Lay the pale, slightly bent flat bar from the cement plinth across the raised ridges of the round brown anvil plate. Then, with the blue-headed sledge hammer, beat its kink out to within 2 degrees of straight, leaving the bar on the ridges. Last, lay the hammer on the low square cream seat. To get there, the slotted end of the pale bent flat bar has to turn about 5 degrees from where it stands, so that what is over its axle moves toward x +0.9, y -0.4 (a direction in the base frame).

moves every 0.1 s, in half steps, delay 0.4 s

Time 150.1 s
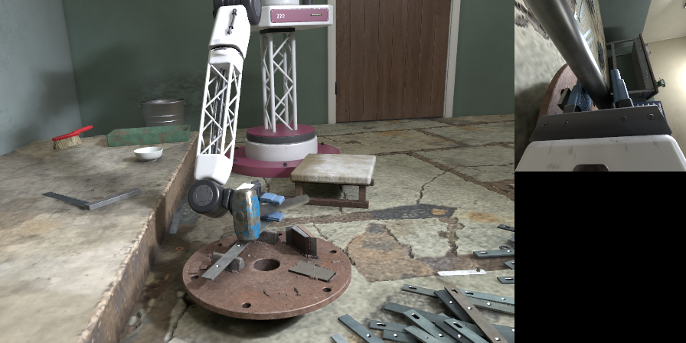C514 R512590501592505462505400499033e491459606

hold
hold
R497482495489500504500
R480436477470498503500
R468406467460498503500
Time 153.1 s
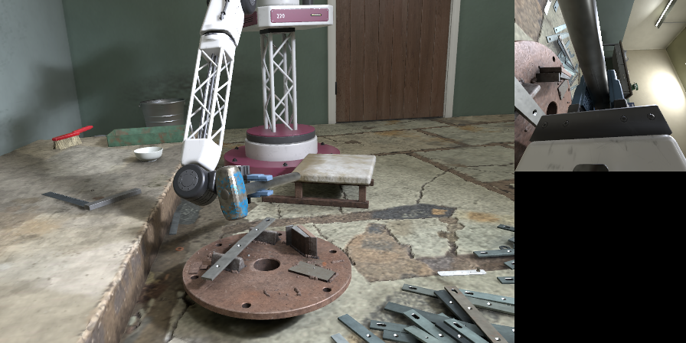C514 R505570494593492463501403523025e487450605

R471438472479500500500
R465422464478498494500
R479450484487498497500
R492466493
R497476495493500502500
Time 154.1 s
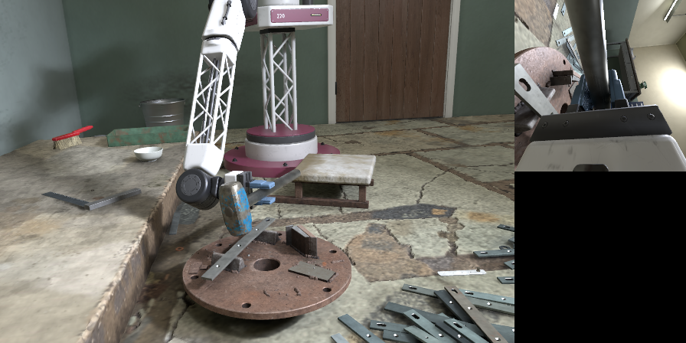C514 R507578496593497463501401511027e488454605

R483442480472500505500
R469402462460500503500
R497476492490498502500
R549608548538500502500
R580692588567502502500
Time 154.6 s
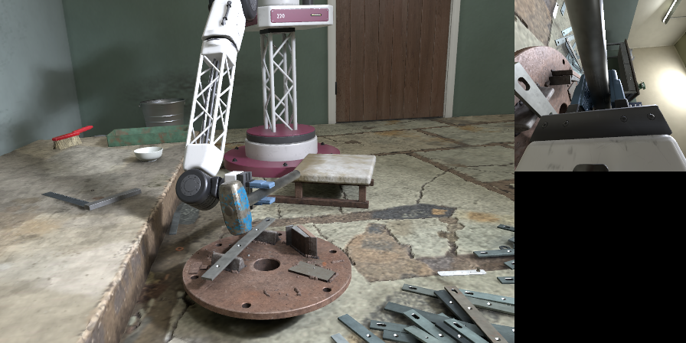C514 R507577496593497463501401513027e488455606

R539600544536502502500
R483476486490500502500
R465422464476498497500
R471424469477498499500
R486458488484500500500
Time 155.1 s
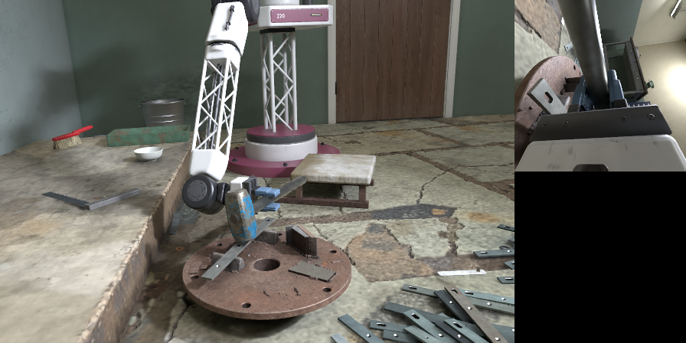C514 R512588501593502463502400499030e491459607

hold
hold
R500494500
hold
R492470491482500506500
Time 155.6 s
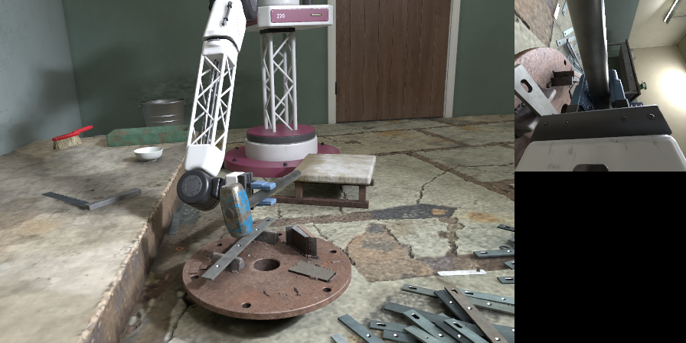C514 R508578496593497463502401511027e489455606

R473418474464498505500
R473420474465498507500
R515528513508500507500
R564652566553502503500
R569670576561502500500
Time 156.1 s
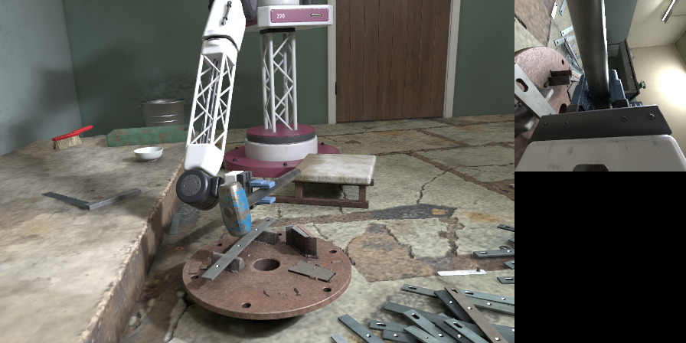C514 R507576496593496463501401513027e488454605

R515544516514500502500
R473448474480500501500
R465416464473500498500
R477438477481498497500
R489464491487498499500
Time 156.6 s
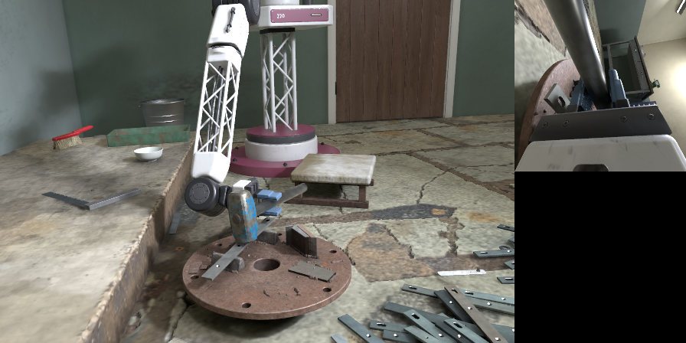C514 R512589501593503463503400498032e491460607

hold
hold
hold
hold
R481436479469500505500
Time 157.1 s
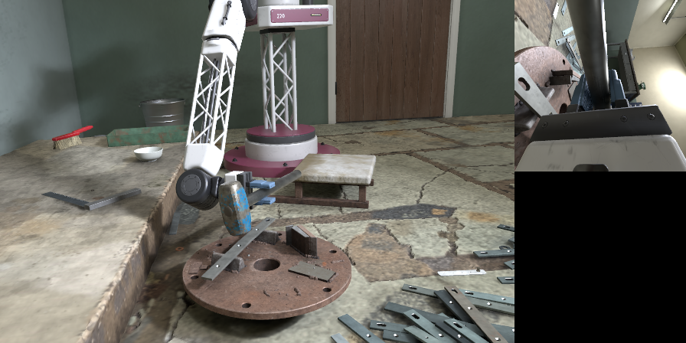C514 R507577496593497463502401513027e488454606

R471402469458500506500
R503484497492500506500
R556626554543500506500
R578692587565502501500
R529578533530502499500
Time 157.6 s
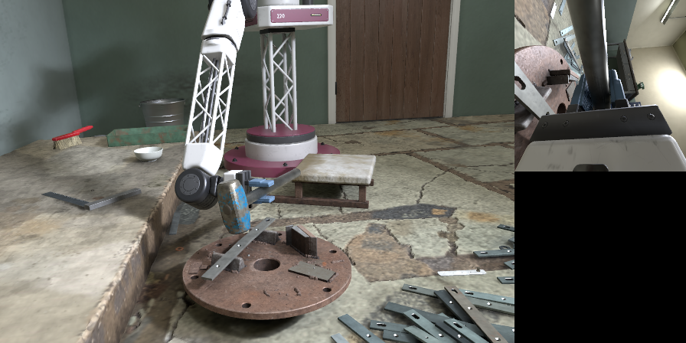C514 R506574496593494463500401516028e488453605

R477458477486500501500
R463418463474498499500
R473438474487498494500
R488460490491500495500
hold
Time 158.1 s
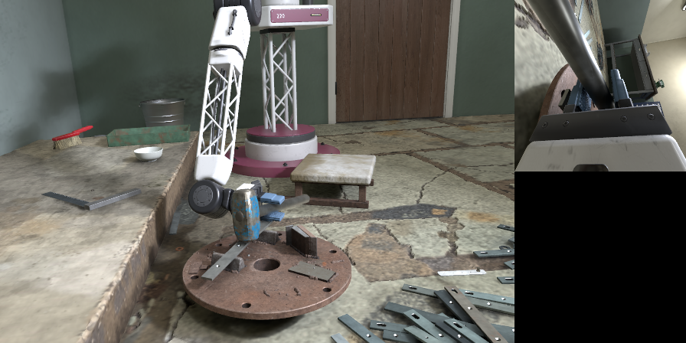C514 R513590502593504462504400499033e491459607

hold
R500494500
R500492497489500506500
R500490497488500508500
hold
